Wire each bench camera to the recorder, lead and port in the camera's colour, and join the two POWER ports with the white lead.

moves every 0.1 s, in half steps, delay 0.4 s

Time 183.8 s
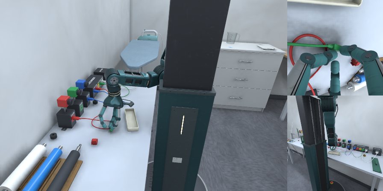C526 R464639454488587451478450416014t500496650i516509653m480512652e528585492

Rt500501500i502501501
R503500500
hold
Ri501500501
R500500500500502500500
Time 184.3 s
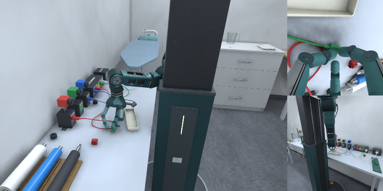C526 R467638453488587451479450416014t500494650i514508651m480512652e530586492

R503502500500510500500
R507504501500516500500
R507508504500514500500
R504514504
R503518505t500499501
R503518508t500495504
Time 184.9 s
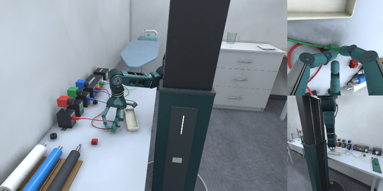C526 R468639453485587452474450418014t500495650i516509653m480512652e532586493

Rt500489507
Rt500480511
Rt500472513
R501510501t500465514
Rt500459513
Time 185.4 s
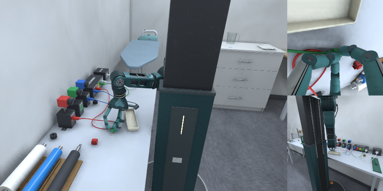C526 R468641454483586452472449419014t500504646i516509653m480512652e533587493

Rt500490504i498499500m506496500
Rt500519481
Rt500519482
hold
Ri497498499m504498500
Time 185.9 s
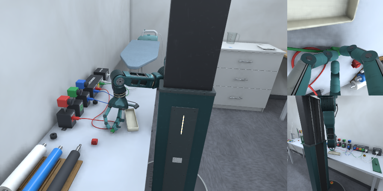C526 R468640454483586452472449419013t500498649i516509653m480512652e533587493

Ri496498498m505497499
Ri494497497m507496498
Ri494496496m508495497
Ri493496496m509495496
Ri492495496m509495495
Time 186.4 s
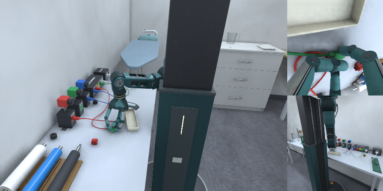C526 R469642454484587453471450418019t500517631i515509653m485509653e533587494

hold
hold
hold
Rt500511486i486492495m515492493
Rt500511485i480489488m519489488
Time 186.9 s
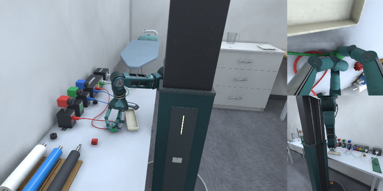C526 R468642454484587453471450418017t500517631i515509652m486508653e533587494

Rt500509486
Rt500504490
Rt500502491
Rt500501492
hold
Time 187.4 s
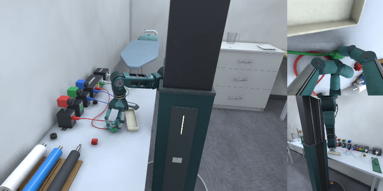C526 R468642454484587453471450418023t500528617i514508653m486508653e533587494

hold
hold
R495474509
R487446518500500503500
R480420528495502514500
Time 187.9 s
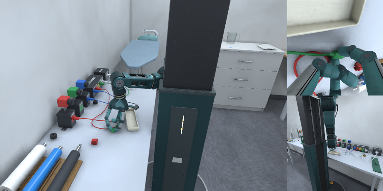C526 R468642454484587453471450418024t500529606i514508652m486508652e533587494

R478412537489508528500
R476418548486528531500
R471434554486548528500
R468456554484560518500
R466474550484564509500
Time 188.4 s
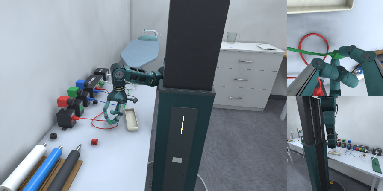C526 R465628459475583450474445421024t500529606i514508652m486508652e535587496

R466486547483566504500
R469494544485566502500
R471496544484566499500
R473498543483566498500
R470498543483566495500
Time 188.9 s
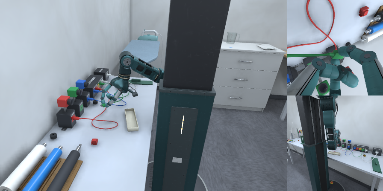C526 R456617473441571462450431448024t500529606i514508652m486508652e540589499

R463502542484564494500
R450514538488558489500
R441526533493548483500
R446530522498528482500
R458528511501510484500
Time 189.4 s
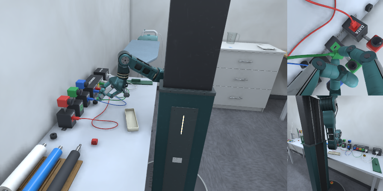C526 R448616485429569491431428494024t500529606i514508652m486508652e537588500

R478518504501500490500
hold
hold
hold
hold
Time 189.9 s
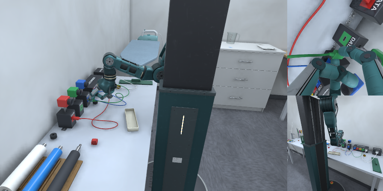C526 R436623490437578505423437512024t500529606i514508652m486508652e522584498

R495512493502502494500
R489524485504502487500
R483534480505502483500
R480538477505502480500
R479532481503502484500
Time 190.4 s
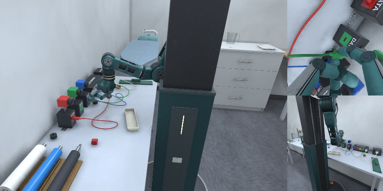C526 R436624490439579505422439512024t500529606i514508652m486508652e521583498

R480520490502502491500
R484510497
R489504501
R489500501
R490500502
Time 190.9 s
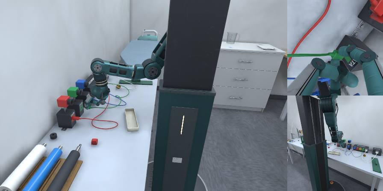C526 R431632486450586509415449511024t500529606i514508652m486508652e510577494

R492500503
R495500506
R495498503
R492498500
R490500499
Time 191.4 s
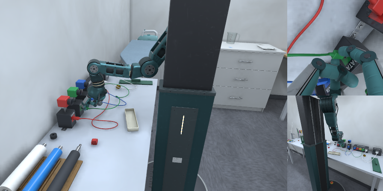C526 R429633486450586509415449511024t500529606i514508652m486508652e507576494

R489502501500500503500
R487502502
R486502501499500504500
R486500501500500506500
R487502502
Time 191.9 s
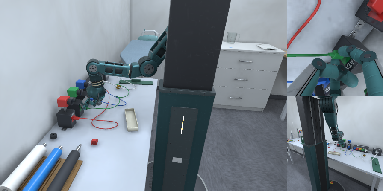C526 R428632486450586509415449511024t500529606i514508652m487508652e506575494

R485498502498500496500
R483496501498500487500
R483494501499500489500
R485500502
R487506502501500511500
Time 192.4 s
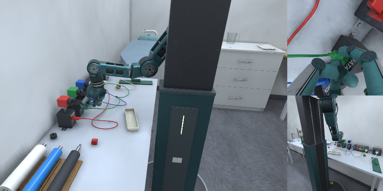C526 R428633486449586509415449511024t500529606i514508652m487508652e506575494

R489508501501500523500
R489506501501500520500
R487502502500500506500
R486496501498500490500
R486494501499500483500
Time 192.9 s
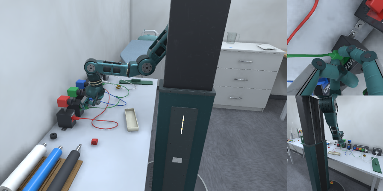C526 R427633486448585509416447511024t500529606i514508652m487508652e506575494

R489498501498500496500
R492504500501500511500
hold
R492500500500500503500
R490500502500500497500
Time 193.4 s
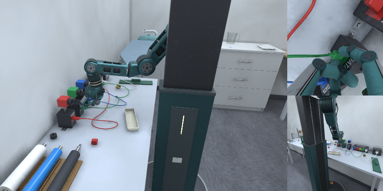C526 R426632486452587509414451512024t500529606i514508652m487508652e504573494

hold
hold
hold
hold
R494500500
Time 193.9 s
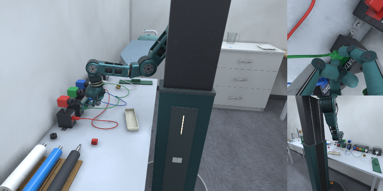C526 R426632486449585509415448511024t500529606i514508652m487508652e506574494

R497500500
R503500500
R508500500
hold
hold
hold
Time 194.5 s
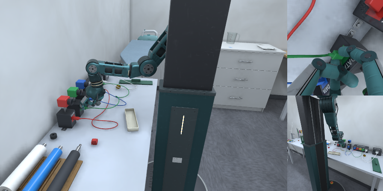C526 R427632486448585509416448511024t500529606i514508652m486508652e506575494

hold
Ri500500498m500500498
Ri510506499m490506499
Ri510506498m490506498
Ri511507498m488507499
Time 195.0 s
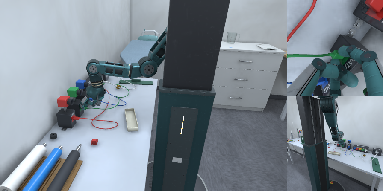C526 R427632486448585509416447511024t500529606i514508652m486508652e507575494

Ri502501501m498501501
Ri497498502m503498502
Ri494497502m506497501
Rm505497501
hold
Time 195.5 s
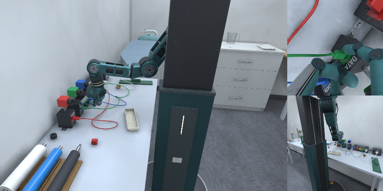C526 R428632486448585509416447511041t500529606i525514650m476514650e507576494

hold
hold
R521482497499500501500
R544464496498500506500
R565454493497500519500
R575450491495500530500
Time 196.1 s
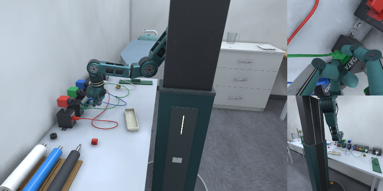C526 R428632486448585509416448511033t500529606i519511652m481511653e507576494

R582436492492500536500
R580420494489500539500
R572410494489500539500
R563406495489500536500
R549418496492500530500
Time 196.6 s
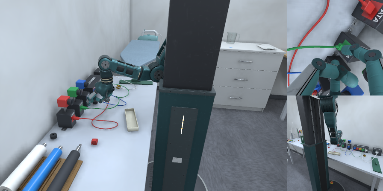C526 R438624485439579507422439513032t500529606i519511652m481511653e523584496

R535438497491500525500
R517468499495500514500
R506488500
hold
hold
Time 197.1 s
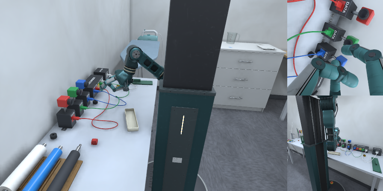C526 R456600483417555501446418519032t500529606i519511652m481511653e549590501

Rt500496512i511506501m490506500
Rt500482532i514508501m487508500
Rt500474535i513507500m486508500
Rt500475525
Rt500475515
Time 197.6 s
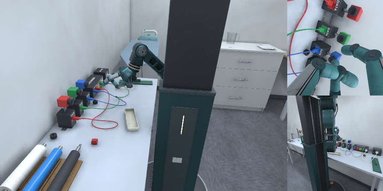C526 R457597483414552500449416521033t500529606i519511652m481511653e550590502

Rt500475509
Rt500478506
Rt500484501
Rt500484500
Rt500490498
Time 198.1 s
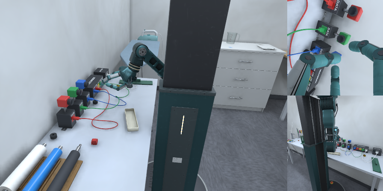C526 R457597483414552500449416521037t500496647i533519652m467519653e550590502

Rt500489502
hold
hold
hold
hold
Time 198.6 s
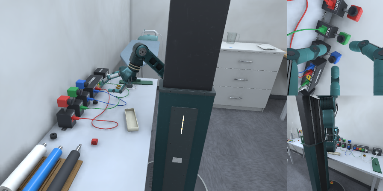C526 R457597483414552500449416521055t500470649i534519652m466519653e550590502

hold
hold
hold
hold
hold
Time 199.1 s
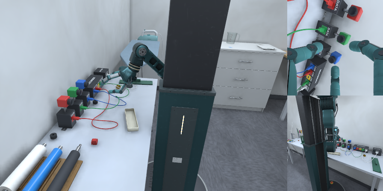C526 R457597483414552500449416521059t500465652i534519652m466519653e550590502

hold
hold
hold
hold
hold
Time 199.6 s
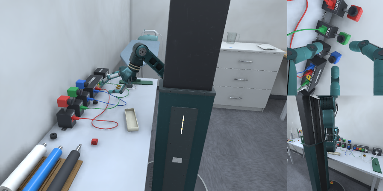C526 R457597483414552500449416521059t500465652i534519652m466519653e550590502

done
